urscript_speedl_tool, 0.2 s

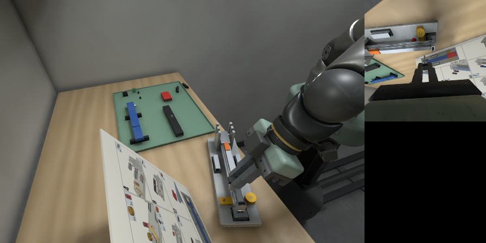R 106 347 246, -50 86 -1, 1 0 -100, 13. Camera 469, -2 62 78, 100 2 0

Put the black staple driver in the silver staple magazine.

speedl(in_tool([0.062, 0.093, -0.018, 0.03, 0.00, 0.04]), a=5)
rq_move(239)
